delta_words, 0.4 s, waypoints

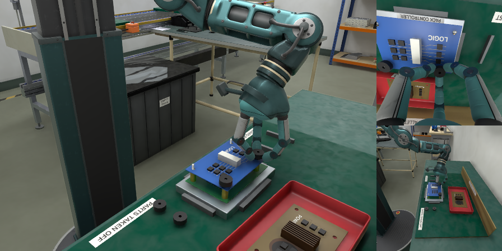R 145 345 553, 1 100 -1, 91 0 42, 19, tips 0 -17 152, 16 9 152, -16 9 152. Base. Camera 428, 0 46 89, 100 0 0

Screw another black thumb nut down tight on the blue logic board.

R right 1 up 3 cw 9 open 5t500497500i503502500m497502500 B500500501
